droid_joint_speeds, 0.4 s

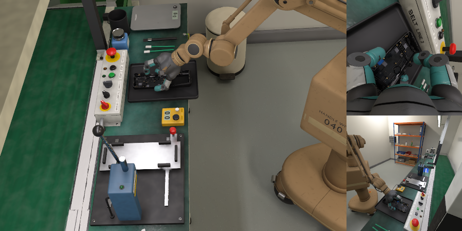R joints 62 69 146 21 43 33, 448 -668 803, 56 -54 -63, -38 -84 38, 70, tips 0 -52 119, 27 16 116, -46 26 119. Torso joints 92. Camera 1117 265 1973, -39 -49 -78, -72 69 -8

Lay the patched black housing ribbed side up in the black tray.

[0.00, 0.00, 0.00, 0.00, 0.00, 0.00, 0.39, 0.000, -0.058, 0.008, 0.018, 0.009, 0.003, -0.069, 0.032, 0.015, 0.000]
